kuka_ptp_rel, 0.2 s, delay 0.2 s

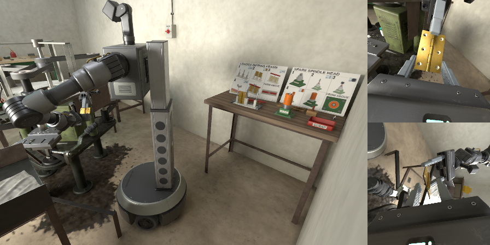R joints 71 37 -97 107 -30 19 142, 422 -26 847, -23 83 -50, -14 48 87, 40. L joints 68 41 -125 120 18 -11 -126, 404 35 810, 24 -89 -38, -96 -26 0, 61. Torso joints 686. Base. Camera -316 1129 1330, 5 -90 -44, -100 -5 0

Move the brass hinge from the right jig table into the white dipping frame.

R: PTP_REL {A1 -0.02, A2 -0.06, A3 0.01, A4 -0.06, A5 -0.01, A6 0.02, A7 -0.01}
R: GRIP(0.1)
L: GRIP(56.7)
